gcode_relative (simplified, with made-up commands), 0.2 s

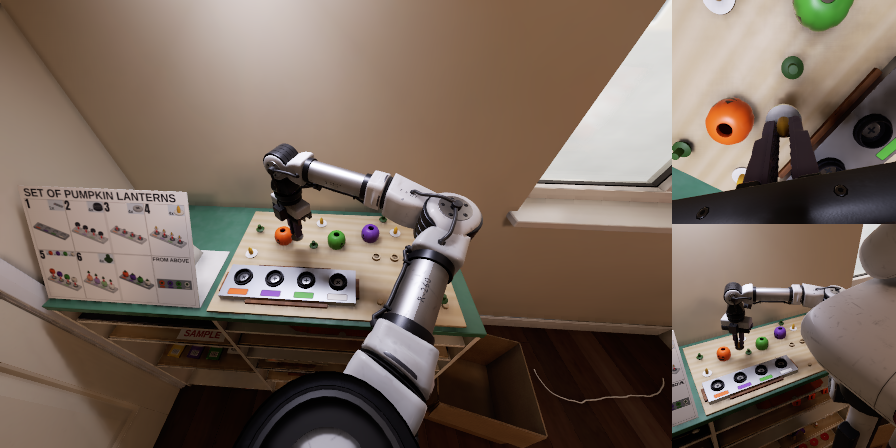R 734 65 978, 1 -2 -100, -76 -65 1, 12. Base. Camera 253 -8 1448, 73 -7 -68, -9 -100 0

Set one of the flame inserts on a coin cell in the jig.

G91 G1 X-26.8 Y41.0 Z1.0 A0.3 B-0.2 C0.0 S6.0
